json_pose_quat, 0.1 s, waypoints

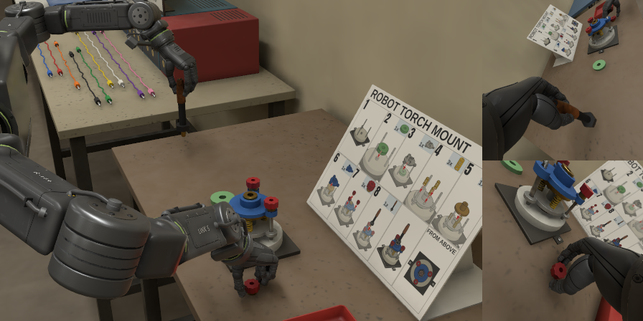R 485 -210 18, 0 0 -100, 87 50 0, 37, tips 13 14 105, 20 64 106, 6 64 106, -9 35 49, -19 35 44. L 463 360 190, 0 0 -100, -76 65 0, 15, tips 13 -24 105, 18 -53 106, 3 -50 105, -10 -45 102, -23 -46 92. Base. Camera 260 -1041 715, 22 86 -46, 97 -25 -2
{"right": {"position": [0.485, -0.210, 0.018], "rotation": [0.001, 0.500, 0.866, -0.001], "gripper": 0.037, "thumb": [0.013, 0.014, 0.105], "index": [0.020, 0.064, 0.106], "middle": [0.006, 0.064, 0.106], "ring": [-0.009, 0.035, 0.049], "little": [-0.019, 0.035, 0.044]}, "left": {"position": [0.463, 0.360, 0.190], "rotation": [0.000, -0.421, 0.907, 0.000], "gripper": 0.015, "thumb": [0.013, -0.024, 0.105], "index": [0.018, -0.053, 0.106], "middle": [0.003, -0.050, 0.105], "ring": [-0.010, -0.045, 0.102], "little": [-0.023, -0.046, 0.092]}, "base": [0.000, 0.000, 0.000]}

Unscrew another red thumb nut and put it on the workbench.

{"right": {"position": [0.487, -0.200, 0.058], "rotation": [-0.001, 0.500, 0.866, 0.002], "gripper": 0.041, "thumb": [0.013, 0.012, 0.105], "index": [0.020, 0.065, 0.106], "middle": [0.006, 0.066, 0.106], "ring": [-0.009, 0.035, 0.053], "little": [-0.018, 0.033, 0.049]}, "left": {"gripper": 0.001, "thumb": [0.015, -0.039, 0.101], "index": [0.017, -0.039, 0.101], "middle": [0.004, -0.049, 0.105]}}
